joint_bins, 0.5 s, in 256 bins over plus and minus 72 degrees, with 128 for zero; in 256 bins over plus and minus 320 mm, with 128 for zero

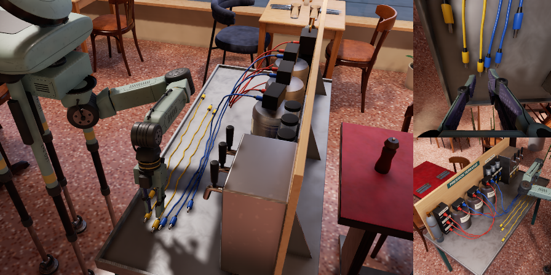R joints -31 101 78 118 -101 -83 -1, 605 -256 83, 8 -21 -98, 100 4 7, 25. Torso joints 570. Base. Camera 978 -901 922, -24 75 -62, 95 30 0

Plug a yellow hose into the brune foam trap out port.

129 127 128 127 128 128 131 54 128 128 128 128
